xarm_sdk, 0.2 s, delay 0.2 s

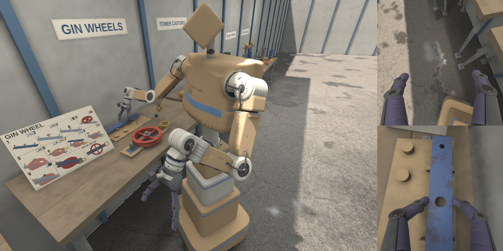R 425 -568 26, 43 25 -87, 50 -87 0, 43, tips 0 -30 146, 0 30 146. L 462 373 164, 51 19 -84, 34 -94 -1, 126, tips 0 75 146, 0 -74 147. Base. Camera 527 735 678, -39 -77 -51, -88 48 -4
right.set_servo_cartesian([424.5, -567.6, 25.6, -180.0, -30.0, 29.8])
right.set_gripper_position(290)
right.move_thumb(0.0, -29.6, 145.5)
right.move_index(0.0, 30.1, 146.3)
left.set_servo_cartesian([462.1, 373.4, 163.6, -179.6, -32.9, 19.7])
left.set_gripper_position(850)
left.move_thumb(0.0, 74.6, 146.0)
left.move_index(0.0, -74.0, 146.6)
base.move(0.0, 0.0, 0.0)

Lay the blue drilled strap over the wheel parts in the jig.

right.set_servo_cartesian([423.3, -568.6, 101.6, -180.1, -30.1, 29.9])
right.set_gripper_position(189)
right.move_thumb(0.0, 1.1, 133.6)
right.move_index(0.0, -13.9, 126.2)
left.set_servo_cartesian([461.9, 373.7, 163.7, -179.7, -32.9, 19.7])
left.move_index(0.0, -74.1, 146.5)
